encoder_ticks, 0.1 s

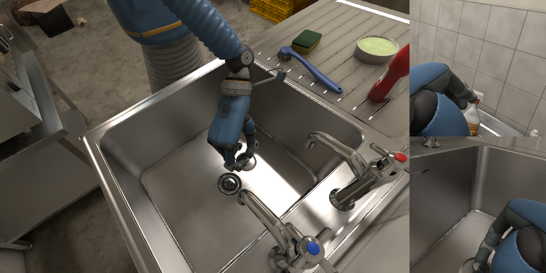R joints 94 -1 27 60 83 55 -22, 895 -219 133, 37 8 -92, 23 -97 0, 4, tips 30 52 176, 33 93 179, 11 72 101, -18 69 90. L joints 159 49 38 135 55 64 -28, 666 271 676, 63 -38 -68, -64 -75 -17, 154, tips 26 17 196, 37 -167 198, 7 -168 200, -22 -169 194. Torso joints 286. Camera 1109 -457 743, -51 26 -82, 59 80 -11
3122,2042,2360,2725,2990,2677,1798,4,30,52,176,33,93,179,11,72,101,-18,69,90,3860,2605,2476,3586,2669,2771,1735,154,26,17,196,37,-167,198,7,-168,200,-22,-169,194,286

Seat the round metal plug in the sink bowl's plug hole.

3054,2042,2351,2656,3001,2695,1842,0,32,61,174,35,84,175,11,72,101,-18,69,90,3860,2605,2476,3586,2669,2770,1735,154,26,17,196,37,-167,199,7,-168,200,-22,-169,194,286
